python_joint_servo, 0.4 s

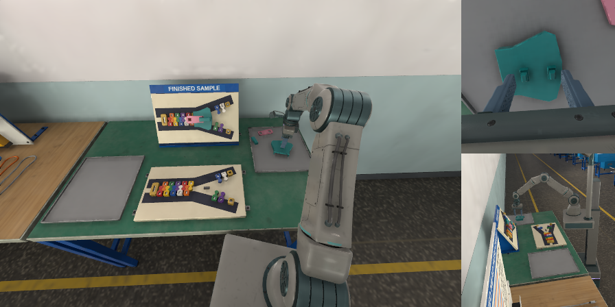R joints 1 46 6 79 -5 55 -83, 667 27 58, 0 1 -100, 100 -3 0, 61. Torso joints 510. Base. Head 12 49. Camera 0 166 669, 65 14 -75, 21 -98 0
arm.servo_j([0.021, 0.799, 0.102, 1.378, -0.081, 0.968, -1.442])
arm.gripper.move(0.061)
torso.move(0.510)
base.move(0.000, 0.000, 0.000)
head.move(0.209, 0.850)

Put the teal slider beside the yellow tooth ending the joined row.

arm.servo_j([0.015, 0.826, 0.096, 1.385, -0.090, 0.934, -1.434])
